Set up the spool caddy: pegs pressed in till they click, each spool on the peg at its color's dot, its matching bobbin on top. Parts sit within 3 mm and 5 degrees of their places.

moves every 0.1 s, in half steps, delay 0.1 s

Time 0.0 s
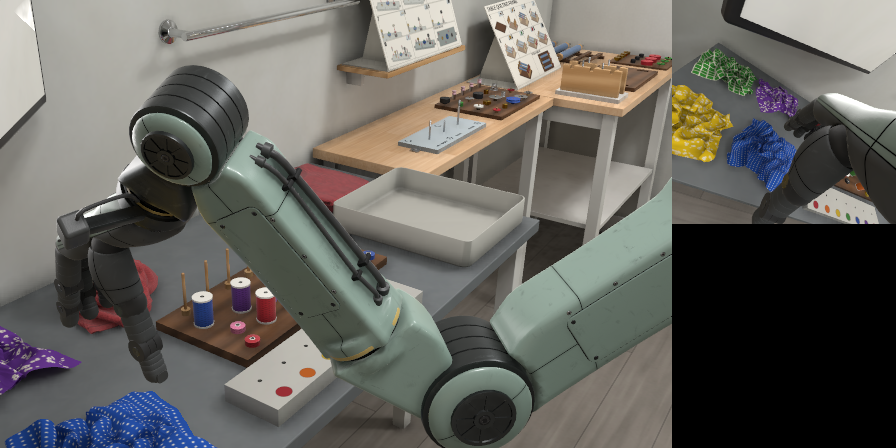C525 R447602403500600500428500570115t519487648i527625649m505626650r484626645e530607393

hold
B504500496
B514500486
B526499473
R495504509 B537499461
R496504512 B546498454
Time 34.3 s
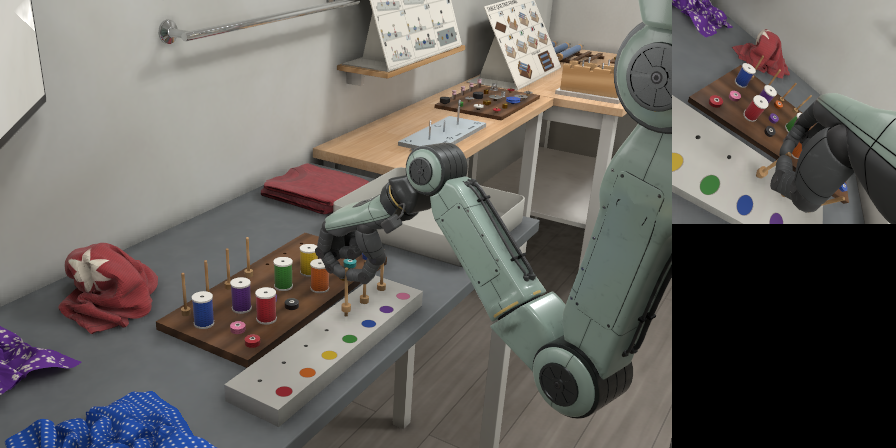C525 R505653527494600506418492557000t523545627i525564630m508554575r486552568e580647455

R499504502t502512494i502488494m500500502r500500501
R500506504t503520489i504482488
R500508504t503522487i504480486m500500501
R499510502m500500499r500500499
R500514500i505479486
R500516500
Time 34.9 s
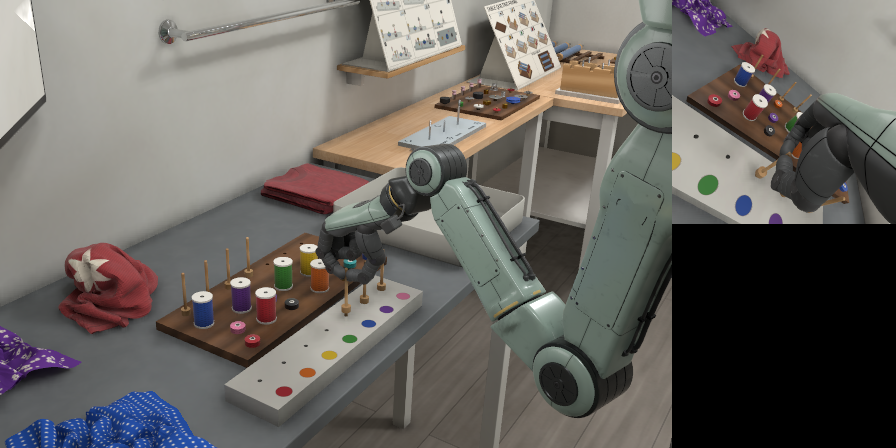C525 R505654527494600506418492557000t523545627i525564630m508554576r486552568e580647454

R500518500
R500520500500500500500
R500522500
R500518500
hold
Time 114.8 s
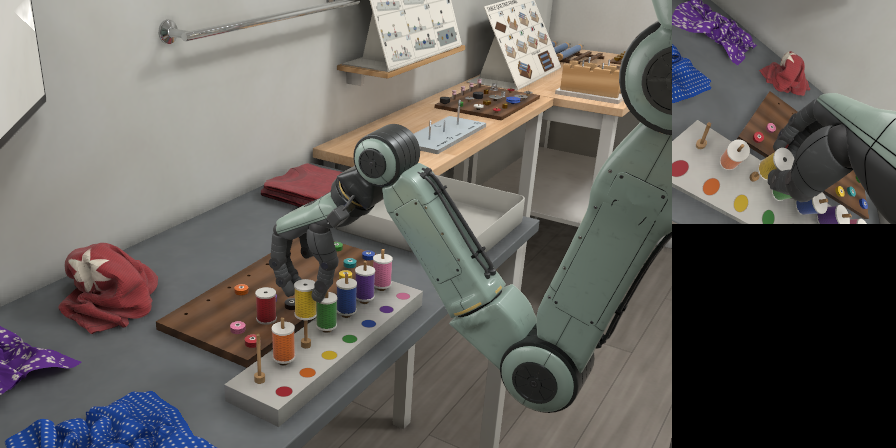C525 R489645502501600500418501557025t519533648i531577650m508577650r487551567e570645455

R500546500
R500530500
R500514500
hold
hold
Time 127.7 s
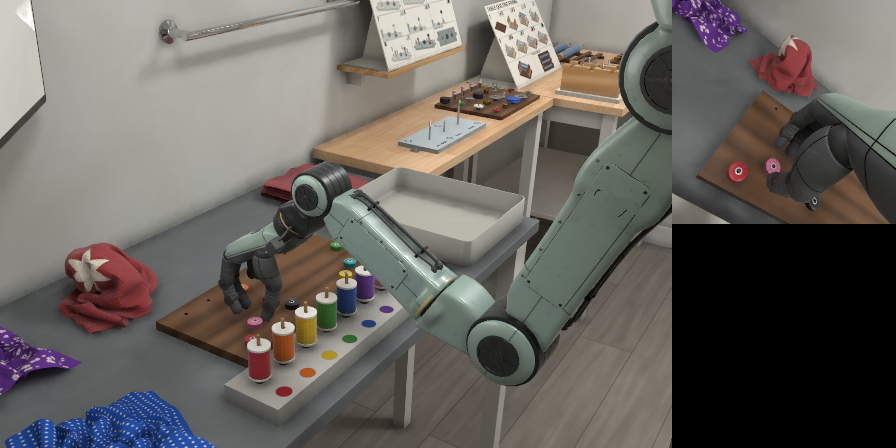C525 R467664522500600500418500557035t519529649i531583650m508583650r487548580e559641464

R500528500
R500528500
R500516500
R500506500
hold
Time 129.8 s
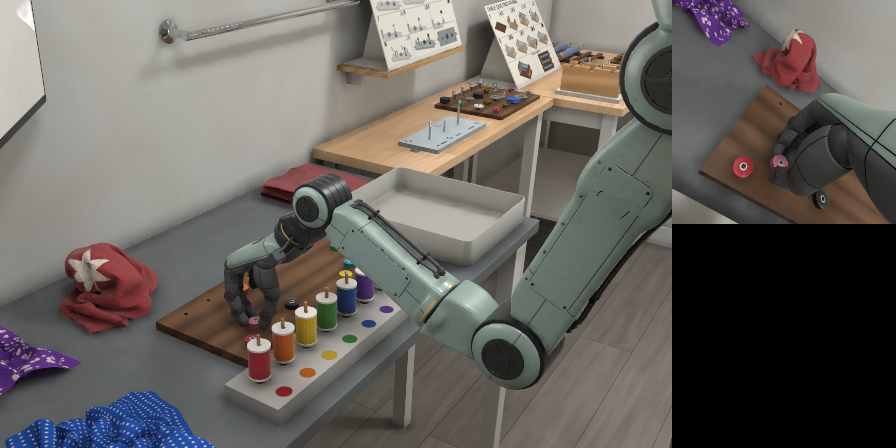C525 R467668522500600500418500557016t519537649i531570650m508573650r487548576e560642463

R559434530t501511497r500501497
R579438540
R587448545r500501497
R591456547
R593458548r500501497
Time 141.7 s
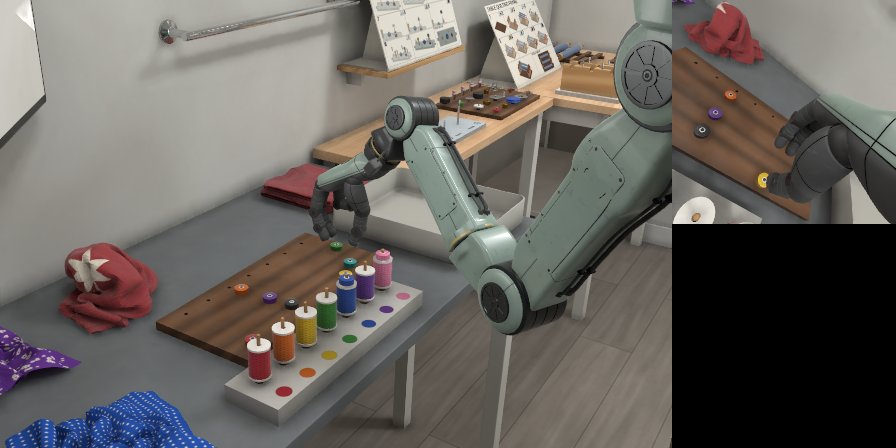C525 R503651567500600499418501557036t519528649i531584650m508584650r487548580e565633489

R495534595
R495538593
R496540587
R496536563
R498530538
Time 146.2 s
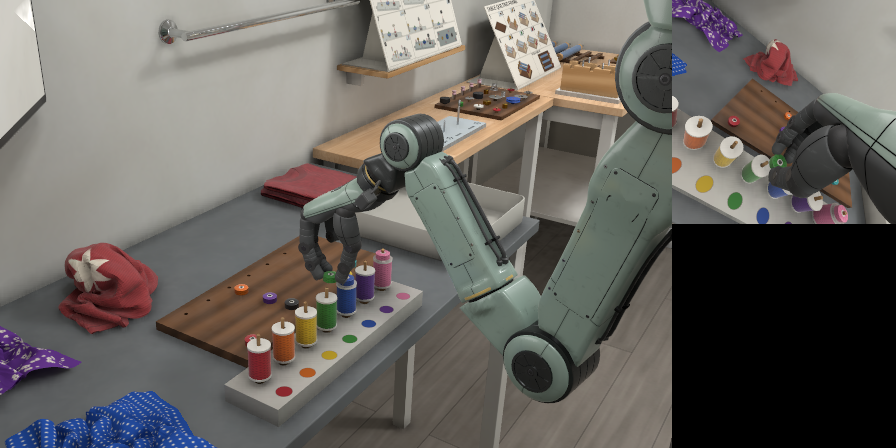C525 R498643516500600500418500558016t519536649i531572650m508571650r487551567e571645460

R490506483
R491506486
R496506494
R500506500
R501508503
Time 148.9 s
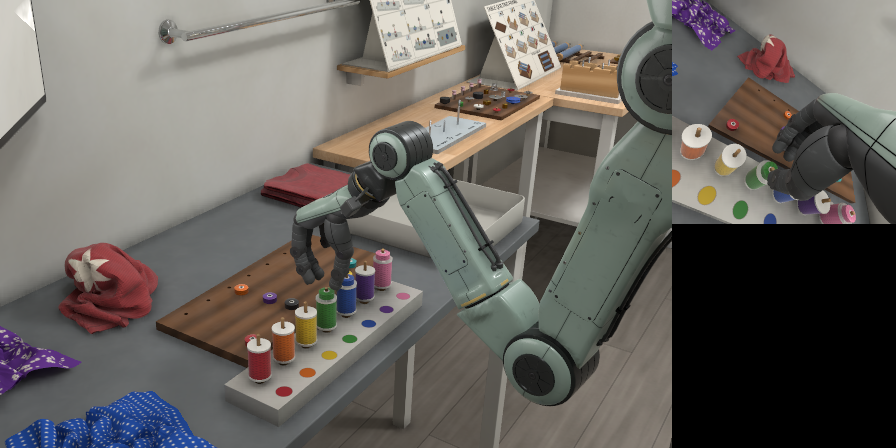C525 R495644517500600500425500566026t519531649i531576650m508576650r487551568e569644460

R436540576500530500500t500501500m500503500r500499507
R439552573502532501500r500500505
R440558569502532501500
R445560562502532501500r500500502
R460554547504532501500
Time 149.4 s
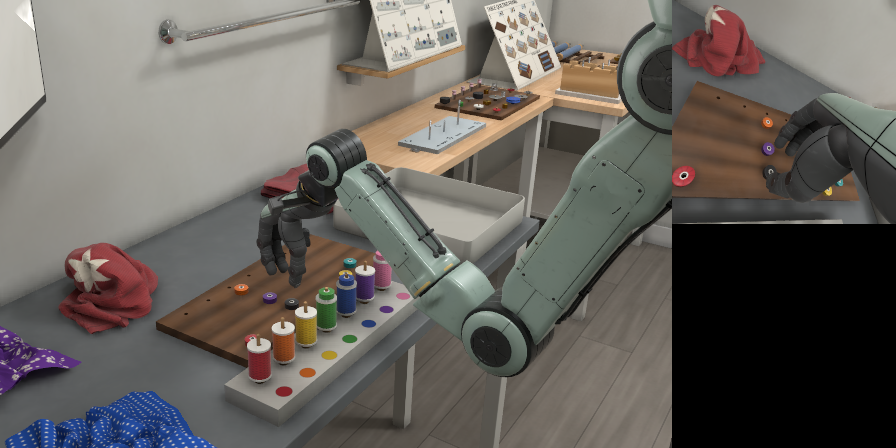C525 R476656538501600498450502587036t519529649i531584650m508584650r487548579e554638469

R476542527504528501500
R489522513504518501500
R499508504
hold
hold
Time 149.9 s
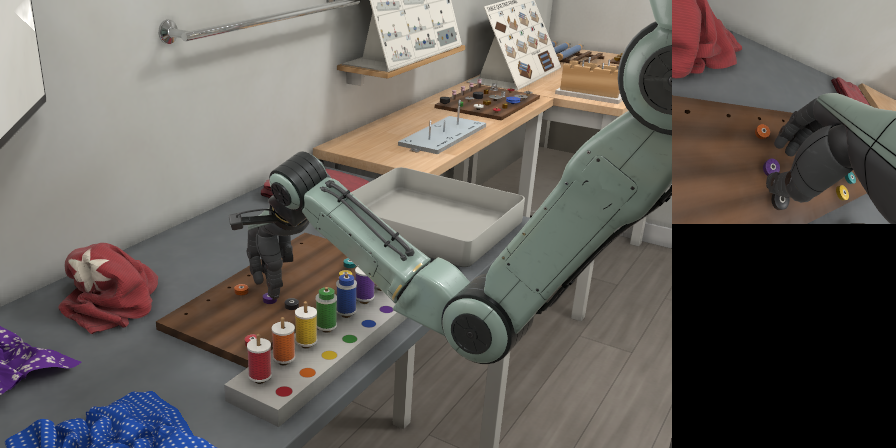C525 R472664543501600500466500594036t519529649i531584650m508584650r487548579e551637470

R501518498t500503500i500498500m500497500
R501532498t500507500i500495500m500494500
R500528500i500495500
R500516500t500506500i500495500m500494500
Rt500505500i500495500m500494500
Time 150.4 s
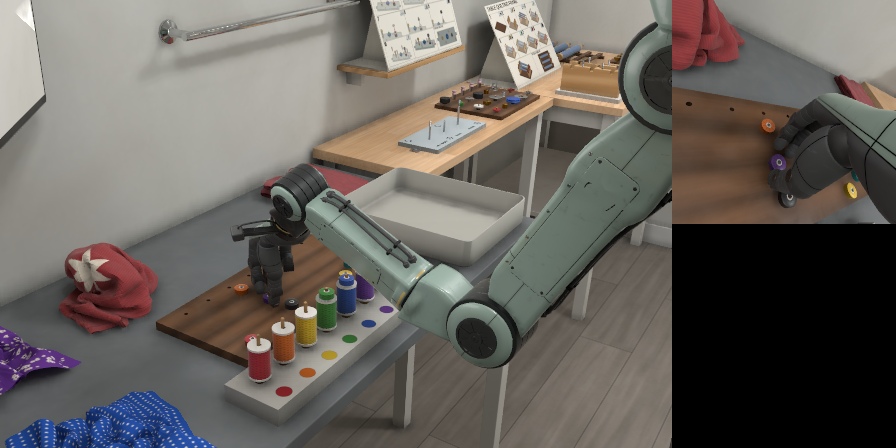C525 R472668543500600500466500594026t519534649i531579650m508578650r487548579e553637469

Rt500506500i500495500m500494500
Rt500507499i500495500m500494499
Rt500503499i500494500m500499499
Rt501506498i499499499m500498499
Rt501510498i499498499m499497499r500500499
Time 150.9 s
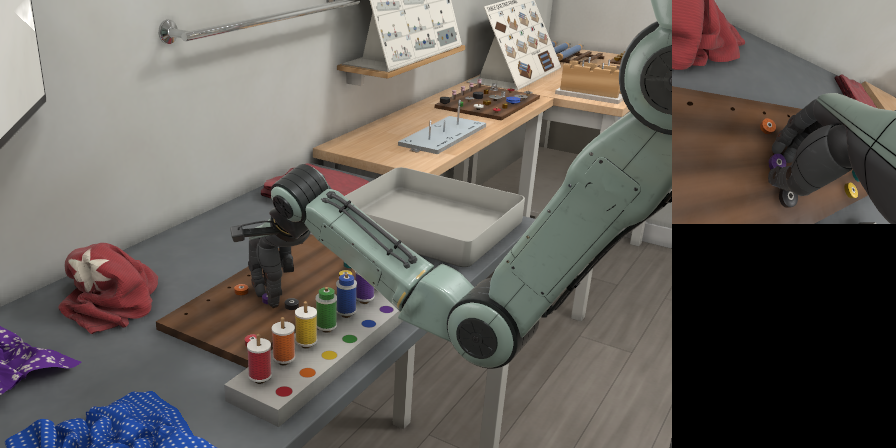C525 R472668543500600500466500594018t519536650i531573650m509572650r487548579e553637469

Rt501514497i499497499m499495499r500500496
R499504502500498500500t501515496i499495499m500495498
R502488501500488500500r500500496
R508466501502478501500m500494497r500500497
R526440500502474501500i499494498r500500497
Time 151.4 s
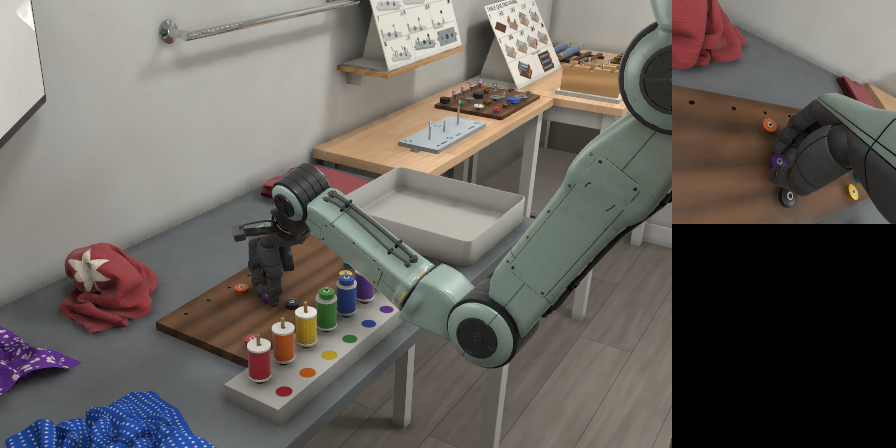C525 R472668543500600499462501593016t519538649i531574650m508573650r487549575e553638469

R549424496500474500500r500501497
R569428493498474499500
R583440492498474499500r500501497
R593452494498474499500
R598462491498474499500r500501497
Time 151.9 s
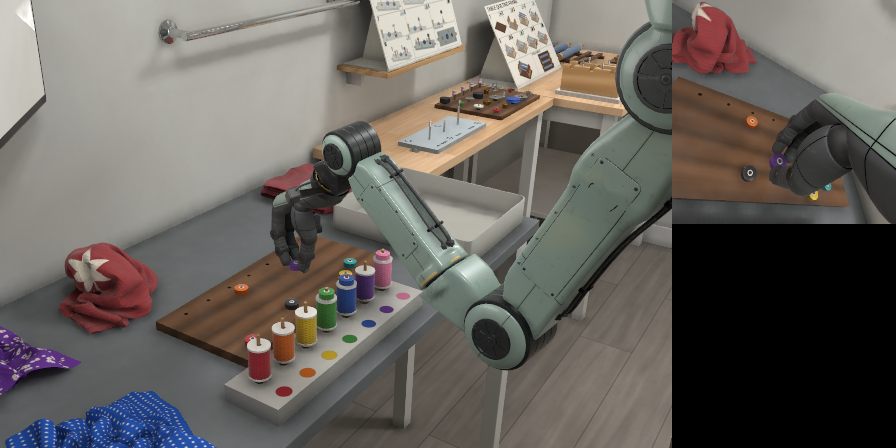C525 R489649542499600501439499579016t519538649i531573650m508572650r487550570e563641470

R601470490499474497500
R596478491499474497500
R574490493498474499500
R549504496498474499500
R524506499499484497500
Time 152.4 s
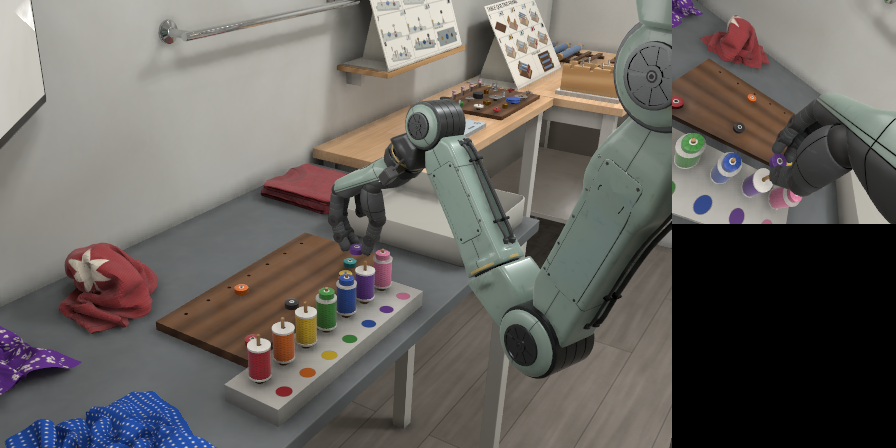C525 R511642539499600501422499563016t519538649i531573650m508572650r487551568e572643470

Rr500501500
R500500500
R500500500498500499500
hold
hold
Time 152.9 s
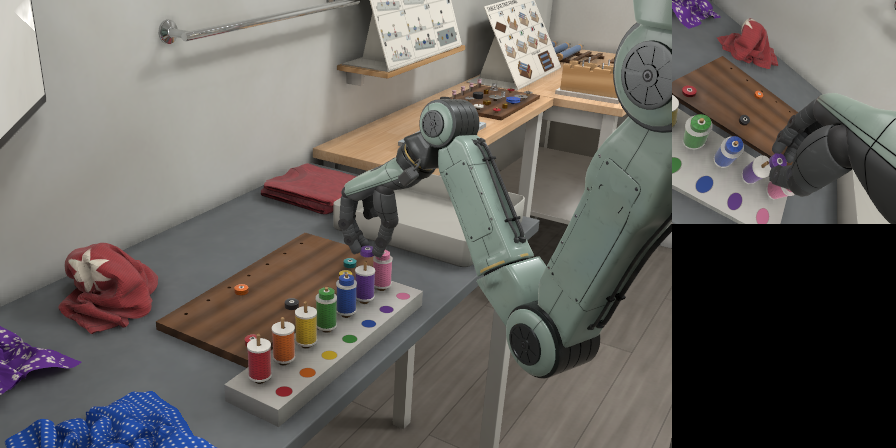C525 R514643539500600500418500557016t519538649i531573650m508572650r487551568e574643470

R497504490
R494506483
R494506487
R497506497
R500508500
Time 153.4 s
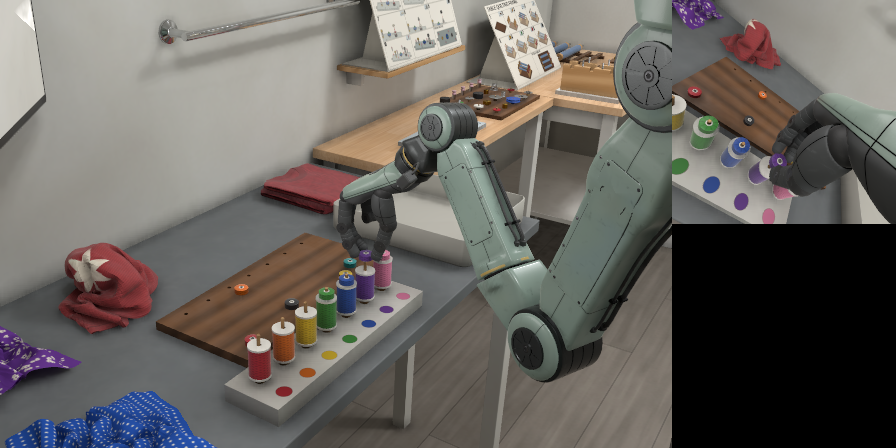C525 R513644537500600500418500557016t519538649i531573650m508572650r487552568e574644468

R500508500
R500508500
R500510500
R500508500
hold
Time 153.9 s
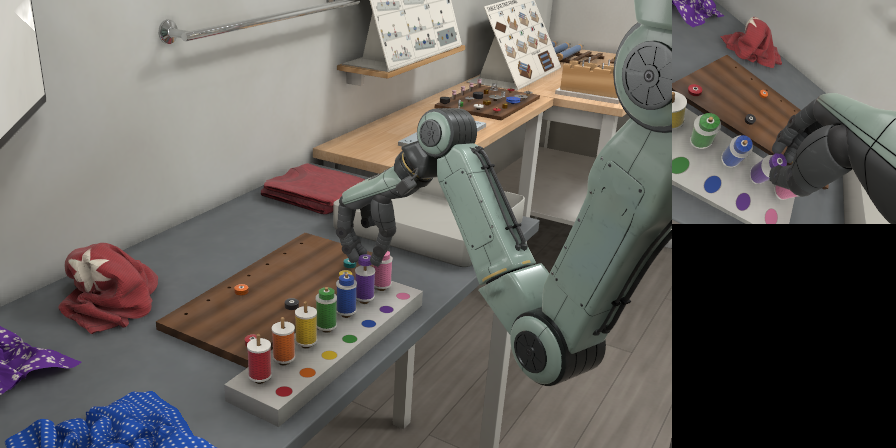C525 R513647537500600500418500557016t519538649i531573650m508572650r487552568e575644467

hold
hold
R500512500
R500522500
R500516500
hold
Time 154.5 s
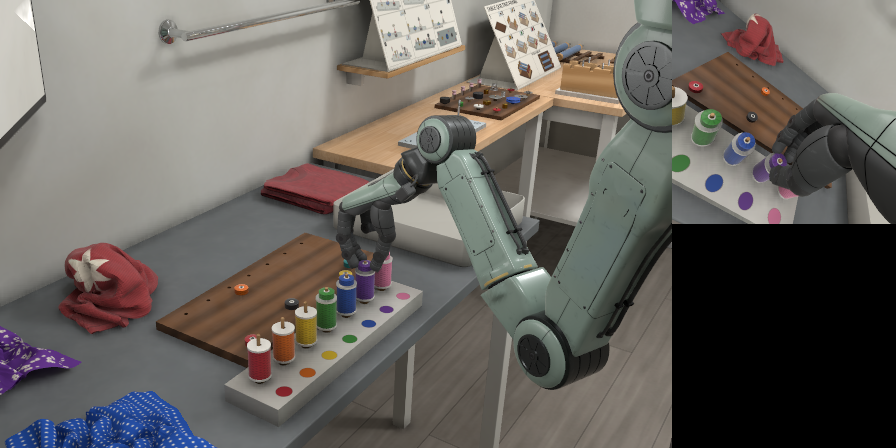C525 R513650537500600500418500557016t519538649i531573650m508572650r487552568e576645465

hold
R500502500t501509498i499496499m500496499
R500500500t500503500i500498500m500499500
Rt500499500i500501500m500501500
R500500500
R500498500i500501500
R499494502t500499500i500501500m500501500
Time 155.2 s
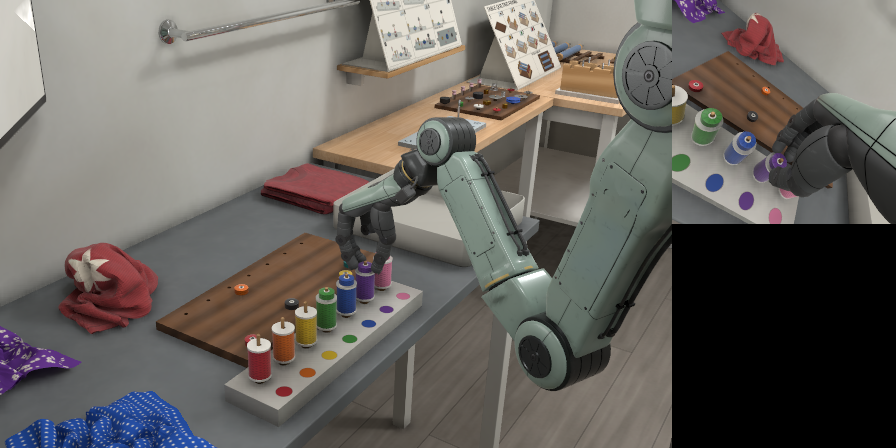C525 R513650537500600500418500557019t519536649i531575650m508573650r487552568e576645465

R495482517500502500500t500497500i500503500m500503500
R489470539500504500500t501494500i500507500m500508500r500499503
R481474565500504500500t501492499i500508500m500509500r500498507
R474490587500504500500t501495500r500497508
R475514589500506500500t500498500r500498507
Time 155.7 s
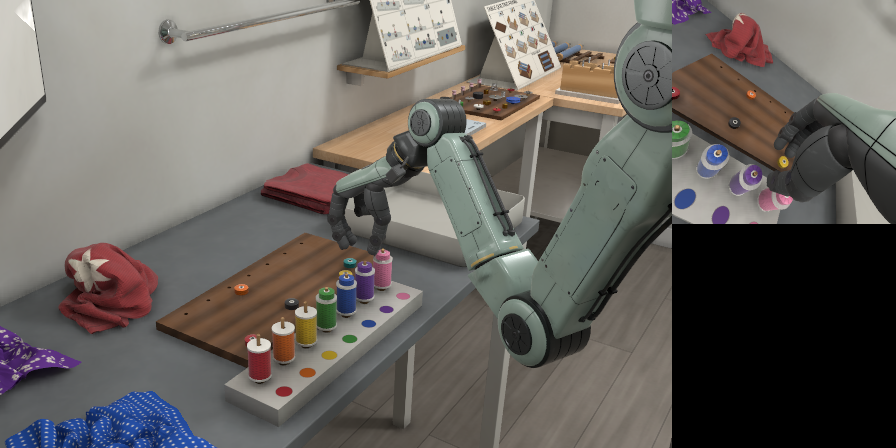C525 R509645550500600500420500560036t519528649i531583650m508583650r487549574e570640477

R477538579r500499505
R483564558502504501500t500501500r500500503
R490578537502506501500
R496570516502506501500
R499550504504504501500
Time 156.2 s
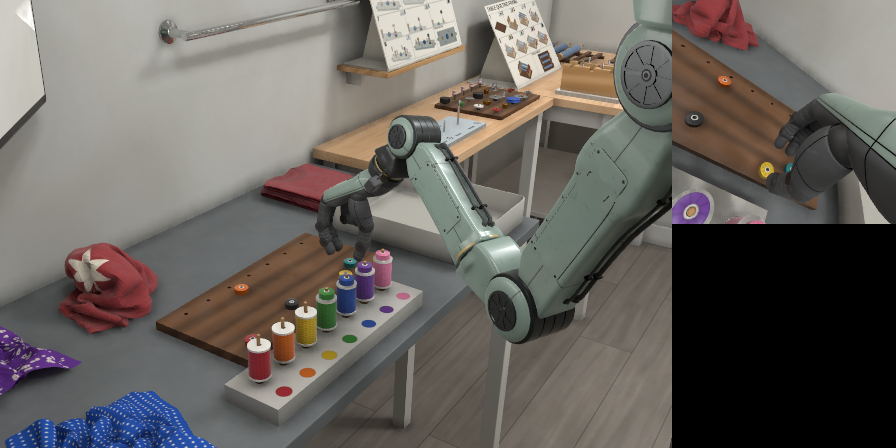C525 R505660564501600498423501563036t519528649i531584650m508584650r487548579e569638481

R500526500
R501510498502502501500
R500502500
R500500500
R500502500t500503500i500497500m500498500
R500516500t500506500i500494500m500495500
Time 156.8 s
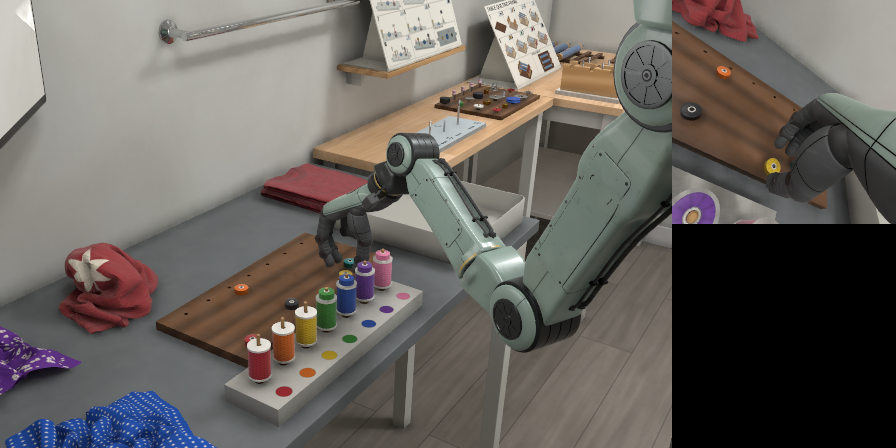C525 R505664565500600500424500564036t519528649i531584650m508584650r487548579e570639479

R500530500t500506500i500494500m500495500
R500526500t500506500i500494500m500495500
R500514500t500505500i500494500m500495500
R500506500t500505500i500494500m500495500
R503506499t500503500i500493500m500494500
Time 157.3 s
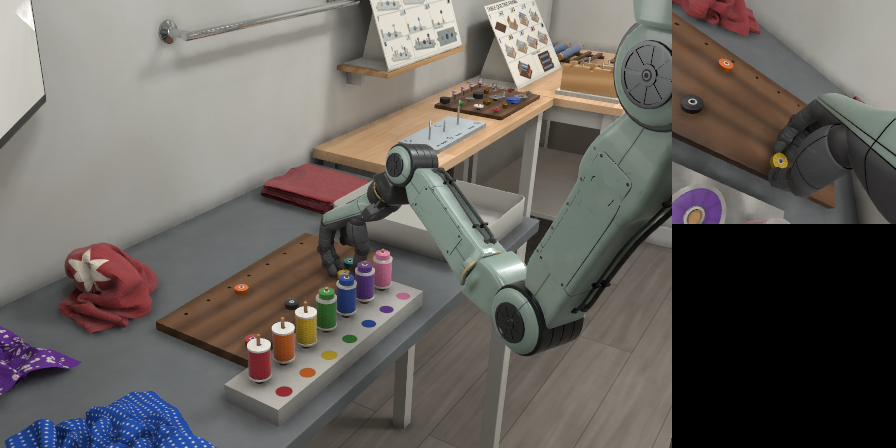C525 R505669565500600500424500564020t520537649i531575651m508576650r487548579e570640478

Rt500503499i499497499m500499499
Rt500507498i499496498m500498498r500500499
Rt501511497i499495498m499496498r500500497
Rt501512496i499494498m499495498r500500496
Rt501511497
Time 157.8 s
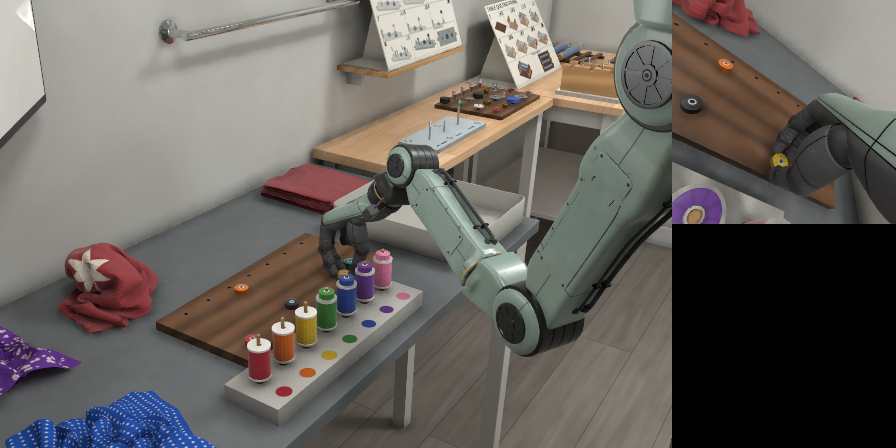C525 R505669565499600500424499564017t520538649i531573650m508575650r487548577e570640478

R501502498r500500497
R500482496499498497500r500500497
R498458488
R492436471500498500500r500501497
R488428450500496500500
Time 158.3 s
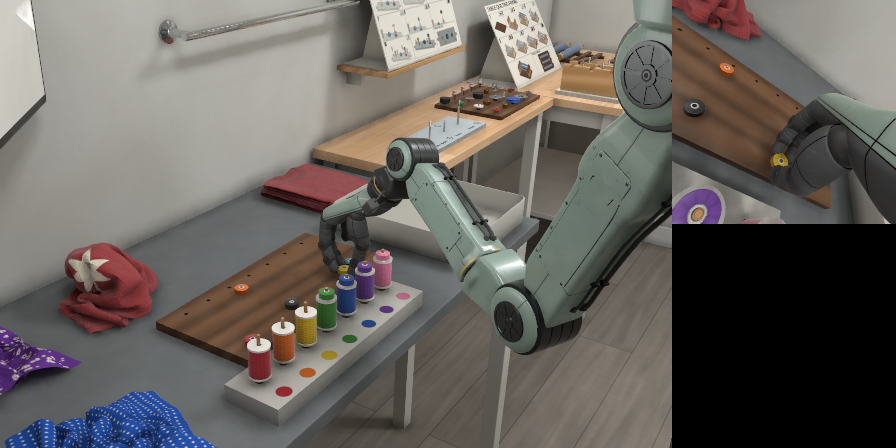C525 R505663563500600500423500564016t520538649i531573650m508574650r487548573e569639478

R484434431r500501497
R480448421498498499500
R476460413498496499500r500501498
R476466409
R477470407498496499500t500510497r500502498
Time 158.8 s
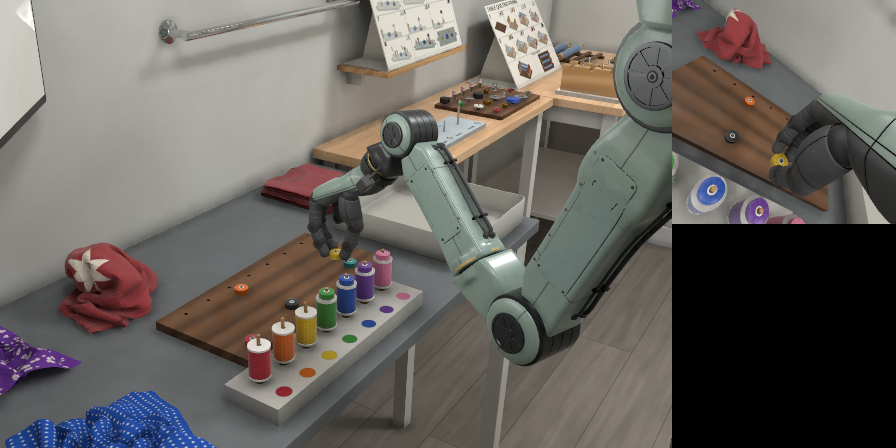C525 R500647542500600501421499561016t520538649i531573650m508574650r487550569e568642471

R477472407
R477474405498496499500
R476476404
R475484406498496499500
R479496412
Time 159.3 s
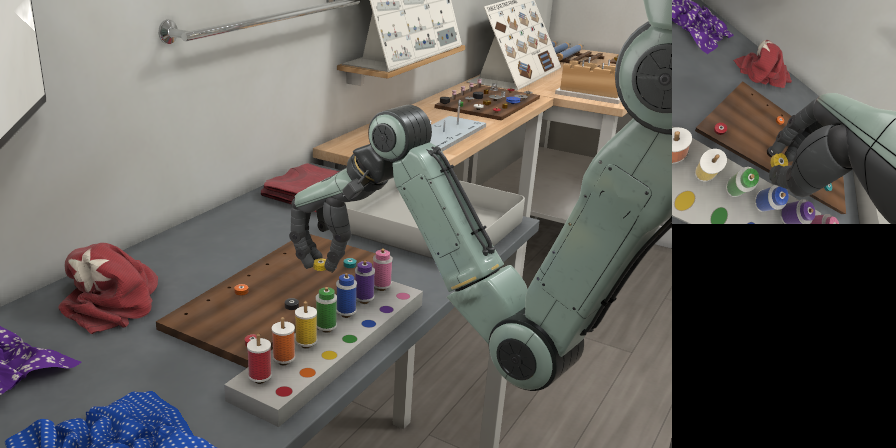C525 R493640517500600501420499559016t519538648i531573650m508575650r487552567e567644461

R484512438
R492524467497496501500
R496518488
hold
hold
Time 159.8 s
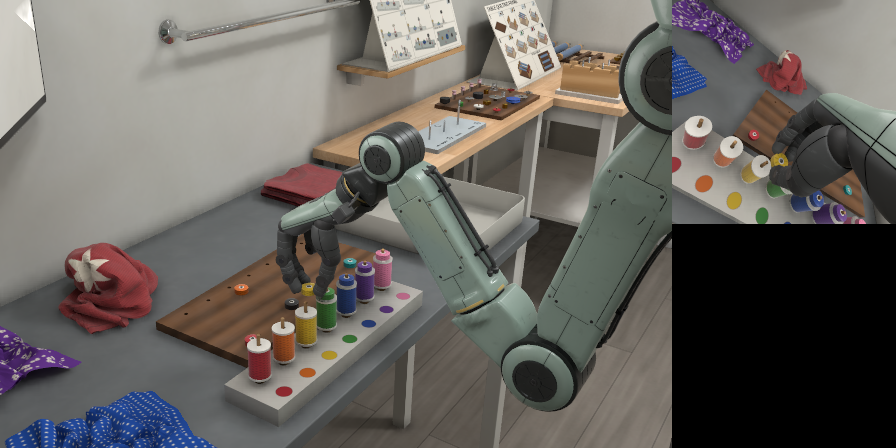C525 R490643505500600500418500557016t519538648i531573650m508575650r487552567e569645456

R500500500
R499500497
R496504490
R492506482
R493506486
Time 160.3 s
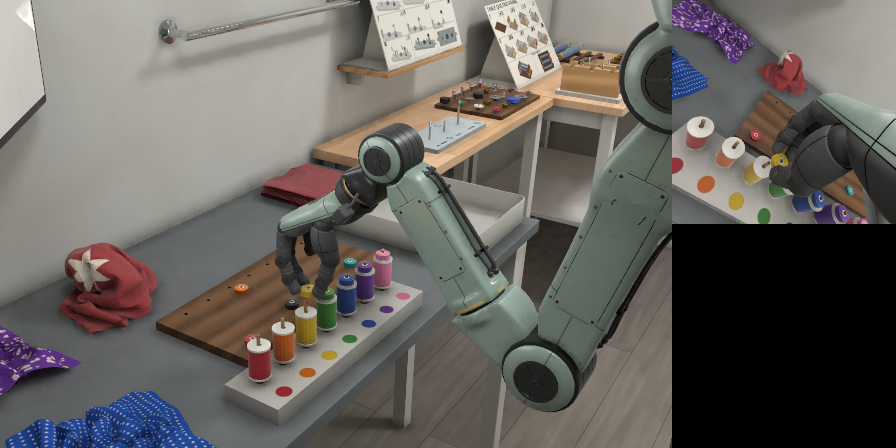C525 R490644503500600500418500557016t519538648i531573650m508575650r487552567e570645455

R498506495
R500508500
R500508500
R500510500
R500510500
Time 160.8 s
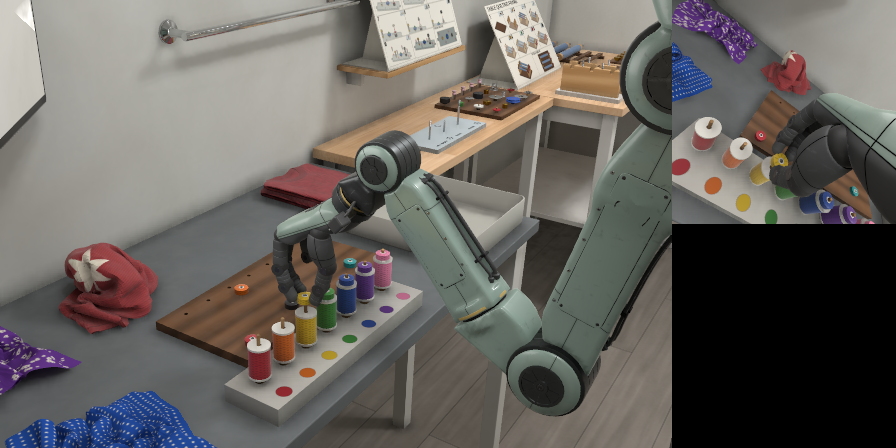C525 R489646502500600500418500557016t519538648i531573650m508575650r487552567e571646454

R500506500
hold
hold
R500512500
R500522500
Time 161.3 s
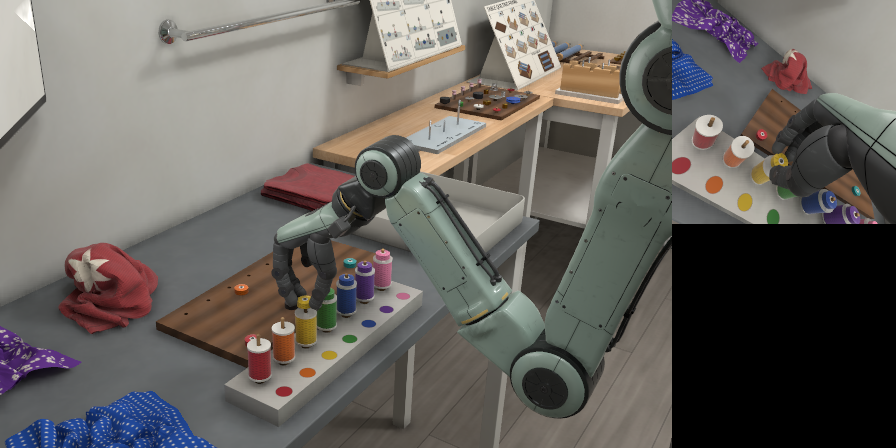C525 R489647502500600500418500557016t519538648i531573650m508575650r487552567e572646454

R500516500
hold
R503502499
hold
R500502500t500508498i499495499m500496499
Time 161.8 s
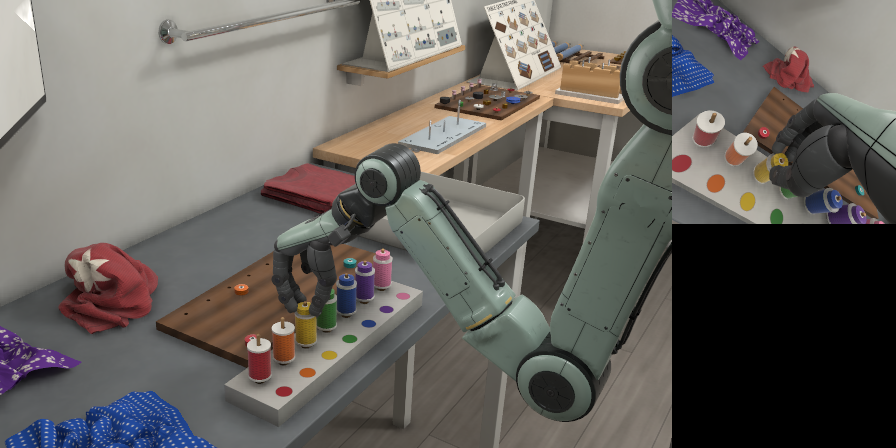C525 R489650502500600500418500557016t519538648i531573650m508574650r487552567e573646453

Rt500503500i500498500m500499500
R500500500t500499500i500501500m500501500
R500500500
R500498500t500499500i500501500m500501500
Rt500499500i500501500m500501500
R499494502t500497500i500504500m500503500
R494474509t500494500i500508500m500507500r500498504
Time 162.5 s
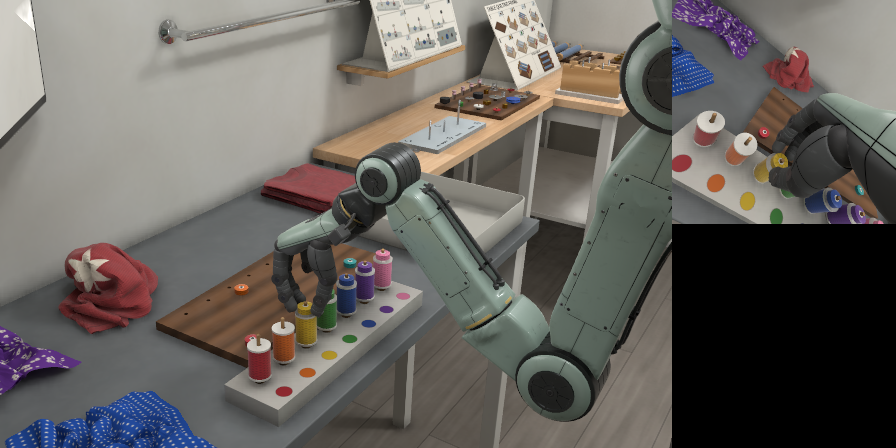C525 R489649502500600500418500557021t519536649i531575650m508577650r487552567e573646453

R487458521t500493500i500508500m500507500r500497507
R470470548r500497508
R454494572i499502500r500499507
R449516579r500500505
R449530579r500500503
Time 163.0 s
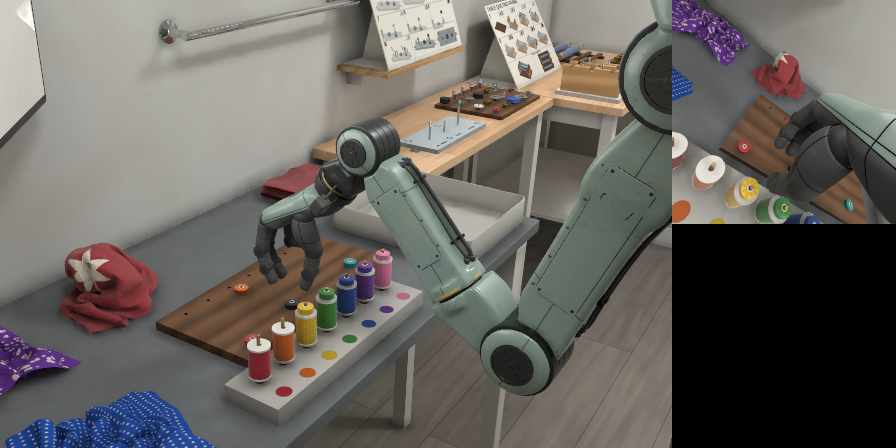C525 R480645516500600499418501557036t519529649i531583650m508584650r487549578e561642464

R450536577r500500502
R450540577502500501500
R452542578
R451542575
R453542574
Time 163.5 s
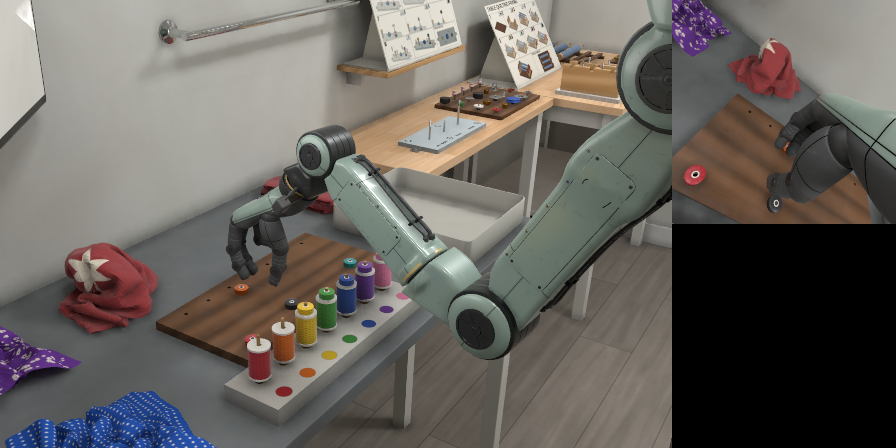C525 R468655536501600499418502557036t519528649i530583650m508584650r487549580e554637472

R455540570
R466532553
R477524536
R489512517
R497504503
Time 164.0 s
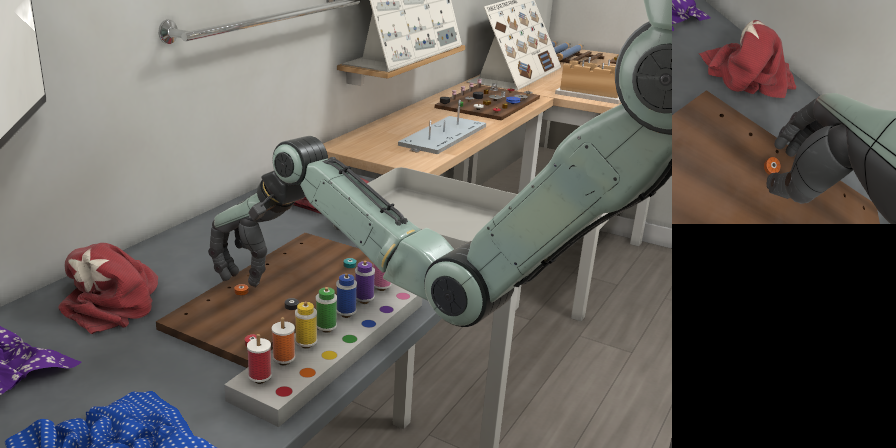C525 R458664551501600499418501557036t519528649i530583650m508584650r487549580e546630482

hold
hold
R500518500t501502500i500497500m500498500
R500534500t501506500i500494500m500495500
R500528500i500494500
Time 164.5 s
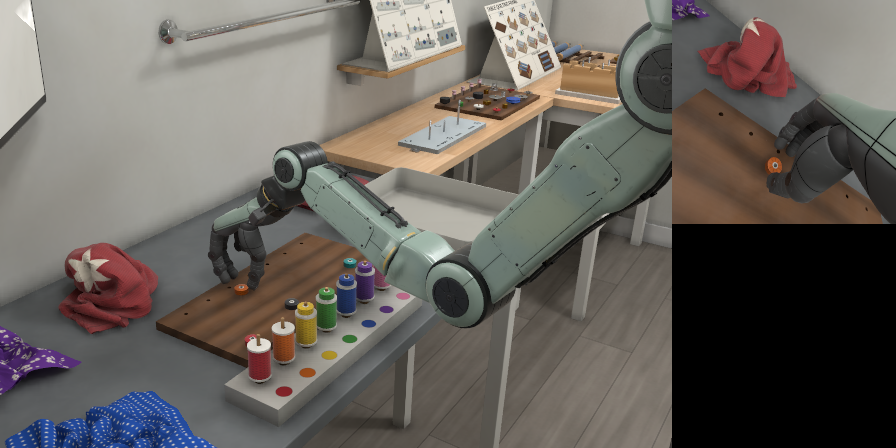C525 R458667550500600500418501557031t519531649i530580650m508582650r487549580e547630481

R500514500t500505500i500494500m500495500
R501506498t500504500i500494500m501495500
Rt500505500i500493500m501495500
R500506500t500505500i500493500m500495500
Rt500501499i500498499m500495500
